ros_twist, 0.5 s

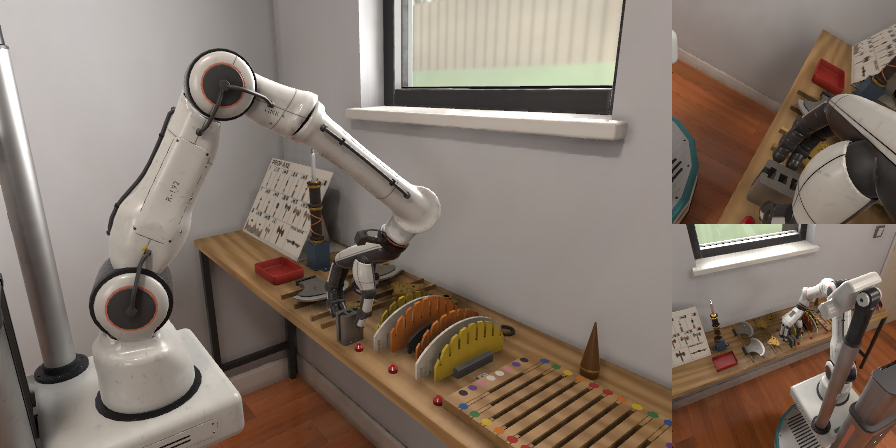R 480 8 62, -18 0 -98, -3 100 0, 50, tips 21 31 177, 33 102 178, 9 102 178, -14 57 94, -31 56 84. Base. Camera -50 -785 555, 51 81 -29, 84 -55 -4

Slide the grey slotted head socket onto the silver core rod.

twist: {linear: {x: 0.000, y: 0.000, z: -0.007}, angular: {x: 0.00, y: 0.00, z: 0.00}}
gripper: {position: 0.044}
thumb: {thumb_x: 0.000, thumb_y: 0.007, thumb_z: 0.001}
index: {index_x: 0.000, index_y: -0.004, index_z: 0.000}
middle: {middle_x: 0.000, middle_y: -0.008, middle_z: 0.000}
ring: {ring_x: 0.000, ring_y: 0.000, ring_z: 0.000}
little: {little_x: 0.000, little_y: 0.000, little_z: 0.000}
cmd_vel: {linear: {x: 0.000, y: 0.000}, angular: {z: 0.000}}
